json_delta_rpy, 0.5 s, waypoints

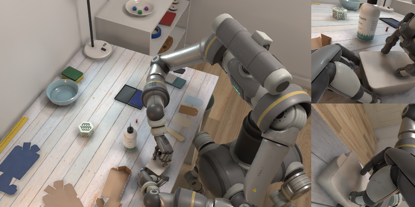R 529 12 56, 45 23 -86, -46 89 0, 22, tips 13 15 105, 13 63 105, 6 36 62, -8 34 55, -18 33 50. L 564 30 13, -65 -41 -64, -53 85 0, 40, tips 13 -2 106, 13 -72 106, 5 -38 53, -9 -36 47, -19 -35 43. Camera 916 729 1297, -29 -60 -74, -92 39 5

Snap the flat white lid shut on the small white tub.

{"right": {"position": {"x": 0.0, "y": -0.1, "z": -14.4}, "rotation": {"roll": -0.1, "pitch": 0.0, "yaw": 0.0}, "grip": 0.34, "thumb": {"thumb_x": -0.2, "thumb_y": -2.4, "thumb_z": 0.2}, "index": {"index_x": -0.2, "index_y": 4.8, "index_z": 0.0}, "middle": {"middle_x": -0.5, "middle_y": 0.1, "middle_z": 0.9}, "ring": {"ring_x": -0.1, "ring_y": -0.2, "ring_z": 0.4}, "little": {"little_x": -0.1, "little_y": 0.0, "little_z": 0.5}}, "left": {"position": {"x": 0.0, "y": -0.1, "z": -0.4}, "rotation": {"roll": 0.1, "pitch": 0.1, "yaw": 0.0}, "grip": 0.30, "thumb": {"thumb_x": 0.9, "thumb_y": -11.2, "thumb_z": 1.0}, "index": {"index_x": 0.3, "index_y": 15.3, "index_z": -1.4}, "middle": {"middle_x": 0.0, "middle_y": 0.0, "middle_z": -0.1}, "ring": {"ring_x": -0.2, "ring_y": -0.3, "ring_z": -0.1}, "little": {"little_x": 0.3, "little_y": 0.0, "little_z": 0.0}}}
